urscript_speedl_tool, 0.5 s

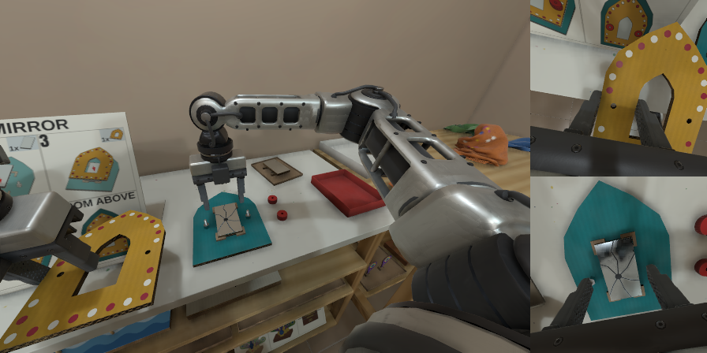R -100 277 336, 0 100 0, 95 0 33, 72. L -271 229 138, -8 97 24, 95 0 32, 46. Base. Head -37 32. Camera 343, 0 53 85, 100 0 0

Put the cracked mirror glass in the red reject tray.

speedl(in_tool([0.001, 0.001, 0.075, 0.01, -0.02, 0.01]), a=5) # right
rq_move(87) # right
speedl(in_tool([0.000, -0.001, 0.000, 0.00, 0.00, 0.00]), a=5) # left
rq_move(172) # left
set_base([0.000, 0.000, 0.000])
set_head([0.00, 0.00])
